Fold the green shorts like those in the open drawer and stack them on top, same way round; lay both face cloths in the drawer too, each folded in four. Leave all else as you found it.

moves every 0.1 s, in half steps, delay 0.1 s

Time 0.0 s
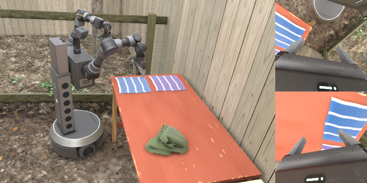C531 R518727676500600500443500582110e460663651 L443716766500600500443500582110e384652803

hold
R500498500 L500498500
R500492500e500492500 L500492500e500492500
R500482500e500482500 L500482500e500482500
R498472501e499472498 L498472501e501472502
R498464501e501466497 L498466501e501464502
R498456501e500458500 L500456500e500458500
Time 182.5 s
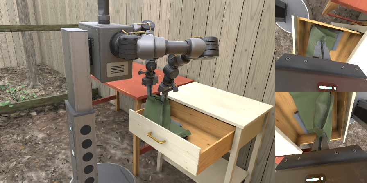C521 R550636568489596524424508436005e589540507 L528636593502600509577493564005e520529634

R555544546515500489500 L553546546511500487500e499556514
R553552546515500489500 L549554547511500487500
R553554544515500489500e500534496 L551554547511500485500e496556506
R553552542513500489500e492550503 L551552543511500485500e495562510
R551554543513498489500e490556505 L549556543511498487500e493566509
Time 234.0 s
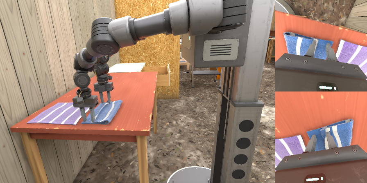C518 R443598498500600500599500486034e486498529 L432599440499600500401499514034e473499403

R472446506501500511500 L489448501501500511500
R504424508501500506510 L510424497499500504510
R537422508498500499500 L529420492500500497500
R558432510499500494500 L542430485499500494500
R567440509499500492500 L546440483501500493500
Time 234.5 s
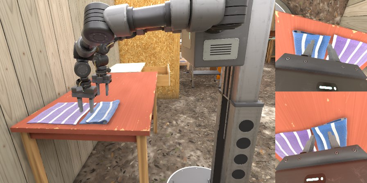C518 R442584500494600501599506486044e486488534 L433584440494600501401494514044e471489396

R565442508499500492500 L545442482501500493500
R565442508499500492500e518454545 L545442482499500492500
R561448507e517456536 L541448484498500493500
R539466505499500494500 L526468490
L511488496500500497500
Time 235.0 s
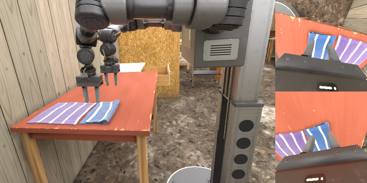C518 R457570502499600500599501486044e491477546 L444571435499600500401499514044e470478386

R500500500
hold
hold
hold
hold
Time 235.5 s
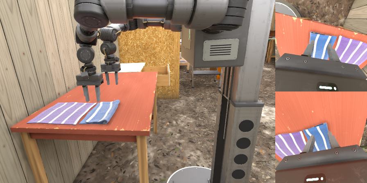C518 R457570502501600500599499486044e491476546 L444570435500600500401499514044e470477385

R502500501 L502498501
hold
L500500500
hold
hold
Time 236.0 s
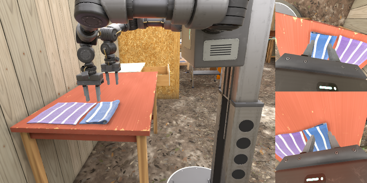C518 R458570502501600500599499486044e491476546 L444570435500600500401499514044e470477385

R501502498 L501502498
R500512500e500514500 L500512500e500516500
R500528500e500530500 L500528500e500532500
R500546500e502546501 L500546500e500548500
R500556500e500554500 L500554500e500554500
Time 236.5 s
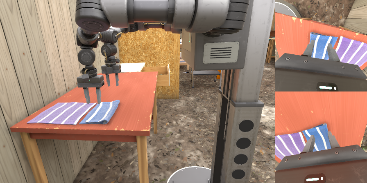C518 R458573502501600500599499486044e491479546 L444574435500600500401500514044e470480385

R500562500e500558500 L500562500e499560502
R500558500e500556500 L500558500e499556502
R500550500e500550500 L500550500e499550502
R500542500e500542500 L500540500e500542500
R500526500e502532501 L500526500e501532498
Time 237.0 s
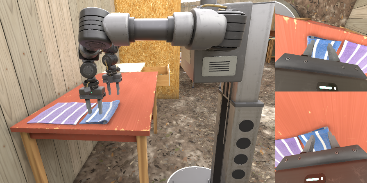C518 R458587502501600500599499486044e491492546 L444588435500600500401500514044e470494385

hold
hold
R501498498
hold
hold
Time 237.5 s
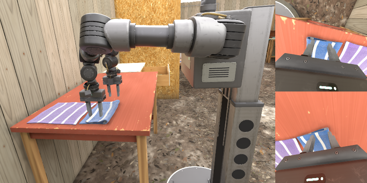C518 R458589502501600500599499486044e491496547 L444590435499600500401499514044e470498385

R465504477500500500480 L474504510500500500480
R431506456 L450508522500498500500
R407510440500498500500 L434510529
R405512440 L432510525498498499500
R408510443500498503500 L433508527
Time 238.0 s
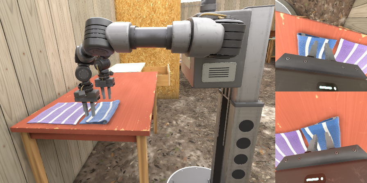C518 R445591494501600500599499486024e487498534 L435591439500600500401500514024e470500392

R414506448 L439506526
R444504464 L461504518
L484502508
R496500499
L500498500
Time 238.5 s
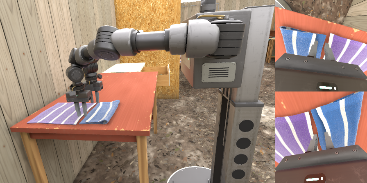C518 R431592485500600500599500487024e484503510 L425593443500600500401500513024e474505410

hold
R497514500 L497512500500498500500
R494538498 L494534501
R494552498 L494548501502498501500
R496546499 L496544499
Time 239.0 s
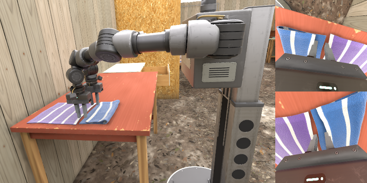C518 R430597485500600500599500487024e484506509 L424596443500600500401500512024e475508412

R497528500 L498528499
R500512500 L502514501
hold
hold
hold
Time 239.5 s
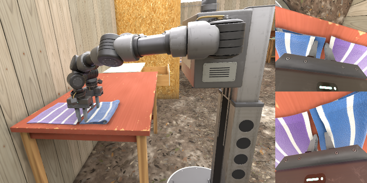C518 R429601485500600500599500487024e484510506 L424601443499600500401499512024e475512413

R500508500500498500495 L500506500500500500495
hold
R498510499
hold
hold
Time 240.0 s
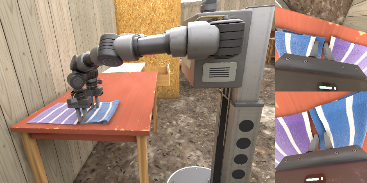C518 R430601485500600500599500488019e484511506 L424601443499600500401499512019e475512412

R497510500499500502496 L497506500500500500496
L497508500
hold
R497510500500500500500
R497510500500500500492 L497508500500500500492
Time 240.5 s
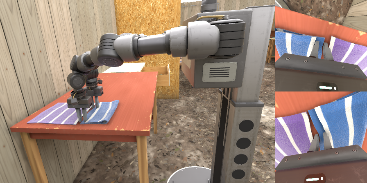C518 R430601485500600500599500487016e484510506 L424601443499600500401499512016e475512413

R497510500500500500492 L497508500500500500492
R497510500500500500495 L497508500500500500495
R497510500500500500495
R497510500500500500495
hold
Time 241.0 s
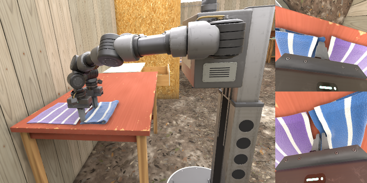C518 R430601485500600500599500487006e484511506 L424601443499600500401499512000e475512413

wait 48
R499502502 L497500500498502499500
R500494500 L498494499
R502488501 L500486500
R502482501 L501478498
R508464499 L508462499
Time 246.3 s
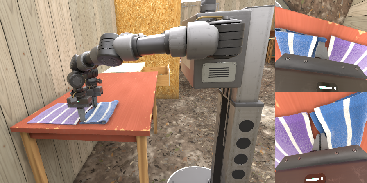C518 R430600485500600500599500487003e484509507 L424600443500600500401500513000e475511413

R514450498502500501500 L515450497
R517442498502500501490e502446527 L517442498
R516446500 L517446498
R510464497 L511466499
R506488499
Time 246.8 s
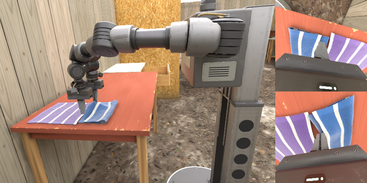C518 R432588484499600501599501487003e484499513 L427588443499600500401500513000e473501406

L500500500
hold
hold
hold
hold
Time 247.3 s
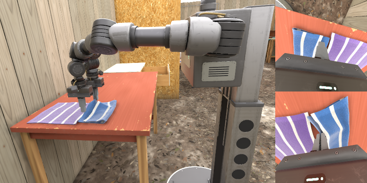C518 R433587484500600501599501487003e484498513 L427587443500600500401500513000e473500405

L500500500
hold
hold
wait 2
R499500502 L498500499
R497500500
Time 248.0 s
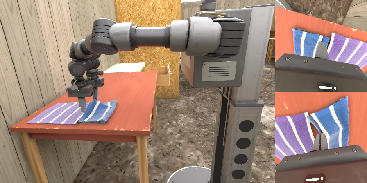C518 R433587484499600501599501487003e484498513 L427586443500600500401500513000e473500405

hold
hold
L500500500
hold
L499502502501504498540
L498504503501516498500
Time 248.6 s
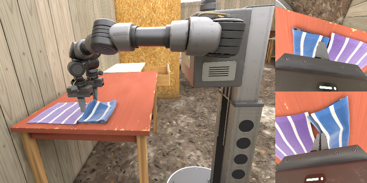C518 R433587484499600501599501487003e484498513 L427587443500600500401500513000e473500405

L496506505500530500500
L496506505500540500500
L498506506500542500500
L496508505500542500500
L496508505500542500500
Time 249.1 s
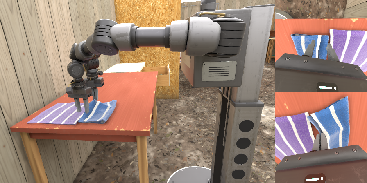C518 R433587484499600501599501487003e484498513 L426588444501600500408501540040e474500408

L495508506500542500500
L497506508500542500500
L495506506500542500500
L496506505500540500500
L496508505500540500500e506510512
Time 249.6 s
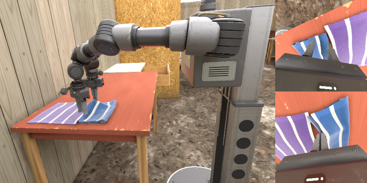C518 R433587484499600501599501487003e484498513 L425590445501600500428501570040e475501411

L496508505500542500500e503514512
L496508505500542500500
L495506506500540500500
L497508508500540500500e504510514
L497508508500542500500e504512514
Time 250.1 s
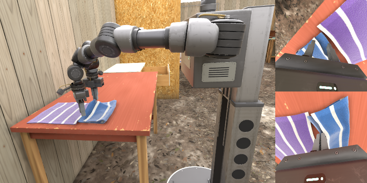C518 R432587484499600501599501487003e484499513 L424592447501600499456501590040e476503415

L496508505502542501500e503508505
L493504505502542501500e505504507
L496508505500542500500e501502511
L498510506500542500500e505508509
L495506506500540500500e504506511
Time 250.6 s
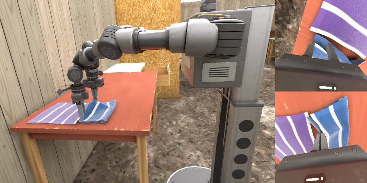C518 R433587484499600501599501487003e484499513 L423594448501600500491501600040e477505417

L496508505500538500500e504512511
L498524503500526500500
L499538502
L500538500
L500528500
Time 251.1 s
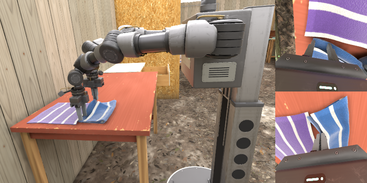C518 R433587484499600501599501487003e484499513 L422599449500600500513500599040e478509420

hold
L501508498499500502492
L500510500
L502510501498500499490
L502510501498498499494
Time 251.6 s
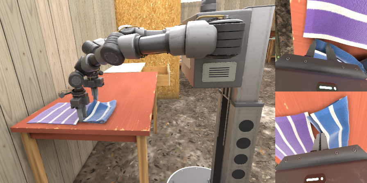C518 R433587484499600500599501487003e484499513 L422601450500600500514500599031e478511420

L502510501498498499490
hold
L501510498500500500494
hold
L501512498497500500492
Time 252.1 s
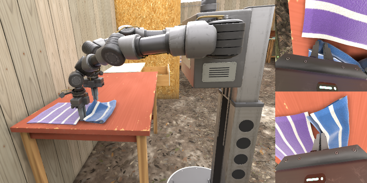C518 R433587484499600500599501487003e484499513 L422601450500600501513499599016e479512421

L500512500497500500492
L502510501
hold
hold
hold
R502498504500500497500 L508490496498498499500
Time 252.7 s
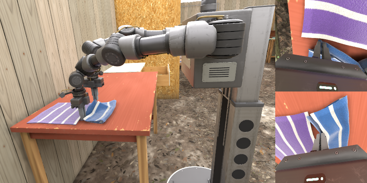C518 R433587484499600500599501487003e484499513 L422601451500600500514500599007e479512422

R503496502 L517466495500496497500
R504488501 L523434490e481430457
R507476498 L530410488500498500495e480416444
R515456497 L533402490
R522442494e508448522 L533410493
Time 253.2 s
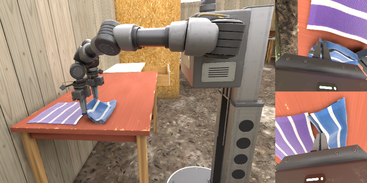C518 R433584484500600500599500487003e484497514 L427588449500600500512500599006e476501414

R524428496e513434523 L531418493
R522424497e516426515 L529418495
R522420494e518426509 L529418495
R525420494e519430508 L532418495
R532422495e524430511 L536422493e515434471
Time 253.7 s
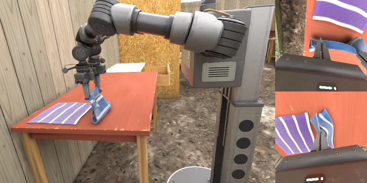C518 R439566483500600500599500487003e487482518 L434567448500600500512500599004e475483405

R537426496e528432517 L541426494
R542428495e526440518 L542428495
R542428495e529438515 L541428497
R542428495e534436512 L541430494e524438479
R542430495e535438510 L542430495e533430480
